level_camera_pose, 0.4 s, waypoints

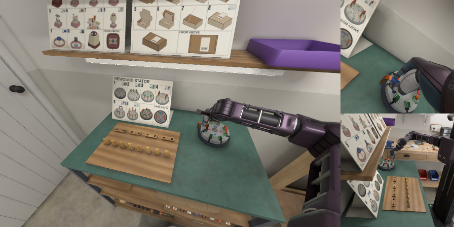R 172 409 422, -16 98 7, 25 -3 97, 2, tips 13 28 104, 13 48 105, 6 38 53, -9 35 47, -18 35 43. Base. Head -7 39. Camera 1419, 0 63 77, 100 0 0
R543602355484598507525497597002t500500500i500500500m500500500r500500500l500500500 B500500500 E500500

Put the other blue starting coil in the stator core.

R563606353484598507526497596001t501508498i502492497m500499501l501500500 E501501
